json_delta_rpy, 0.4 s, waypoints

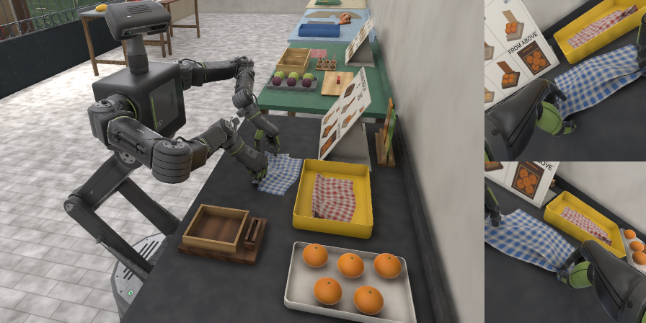R 436 -6 28, 0 17 -98, 100 9 1, 0, tips 16 38 124, 16 53 125, 6 45 63, -11 43 56, -22 41 51. L 414 180 25, 2 -17 -99, -99 -10 0, 31, tips 15 -15 124, 15 -79 126, 6 -44 74, -10 -41 66, -21 -39 60. Base. Camera 753 -1001 711, -30 81 -51, 94 34 -2

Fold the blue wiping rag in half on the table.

{"right": {"position": {"x": -0.1, "y": 0.1, "z": 0.0}, "thumb": {"thumb_x": -0.2, "thumb_y": 7.7, "thumb_z": -2.1}, "index": {"index_x": 0.9, "index_y": -7.6, "index_z": -2.8}, "middle": {"middle_x": 0.0, "middle_y": 0.2, "middle_z": -0.4}, "ring": {"ring_x": 0.5, "ring_y": -0.2, "ring_z": 0.2}, "little": {"little_x": 0.4, "little_y": -0.1, "little_z": 0.0}}, "left": {"position": {"x": 2.7, "y": 2.1, "z": 18.9}, "thumb": {"thumb_x": 0.1, "thumb_y": -0.1, "thumb_z": 0.0}, "index": {"index_x": 0.0, "index_y": -0.1, "index_z": 0.0}, "middle": {"middle_x": 0.0, "middle_y": 0.0, "middle_z": 0.1}, "ring": {"ring_x": 0.0, "ring_y": 0.5, "ring_z": 0.3}, "little": {"little_x": 0.2, "little_y": 0.0, "little_z": 0.1}}, "base": {"forward": -0.1, "left": 0.2, "turn_left": 0.0}}
